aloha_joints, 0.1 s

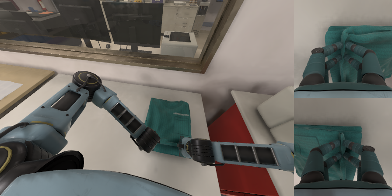R joints 76 50 -117 139 -143 75 97, 314 -135 78, 29 2 -96, -96 -7 -29, 1, tips 19 -12 128, 19 6 126, -19 7 127, -19 -10 128. L joints 82 22 -119 129 -133 80 122, 301 49 78, 28 2 -96, 96 6 29, 1, tips 18 11 128, 19 -6 127, -19 -9 128, -19 9 128. Torso joints 713. Base. Head 15 50. Camera 128 19 659, 62 17 -77, 26 -97 0
[1.425, 0.379, -2.075, 2.257, -2.314, 1.388, 2.125, 0.01, 0.018, 0.011, 0.128, 0.019, -0.006, 0.127, -0.019, -0.009, 0.128, -0.019, 0.009, 0.128, 1.320, 0.864, -2.035, 2.418, -2.494, 1.313, 1.696, 0.01, 0.019, -0.012, 0.128, 0.019, 0.006, 0.126, -0.019, 0.007, 0.127, -0.019, -0.010, 0.128, 0.713, 0.000, 0.000, 0.000, 0.262, 0.873]

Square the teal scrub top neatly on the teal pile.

[1.420, 0.354, -2.092, 2.287, -2.357, 1.429, 2.184, 0.00, 0.018, -0.014, 0.113, 0.019, 0.028, 0.099, -0.019, 0.028, 0.099, -0.019, -0.029, 0.097, 1.303, 0.870, -2.054, 2.459, -2.570, 1.346, 1.738, 0.00, 0.019, 0.014, 0.113, 0.019, -0.027, 0.100, -0.019, -0.028, 0.099, -0.019, 0.028, 0.098, 0.714, 0.000, 0.000, 0.000, 0.260, 0.872]
